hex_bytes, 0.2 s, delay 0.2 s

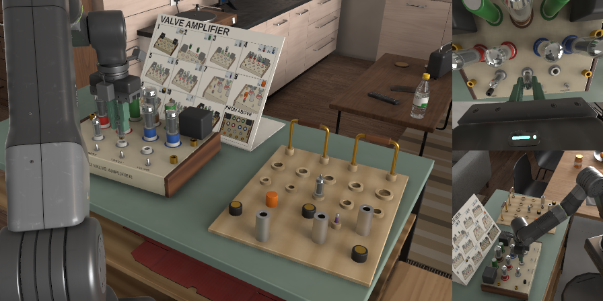R -244 499 998, 0 100 -1, 89 0 -45, 18. Base. Camera 610, 0 49 87, 100 -1 0

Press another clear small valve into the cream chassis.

80A7FF831800800800FFF800800800
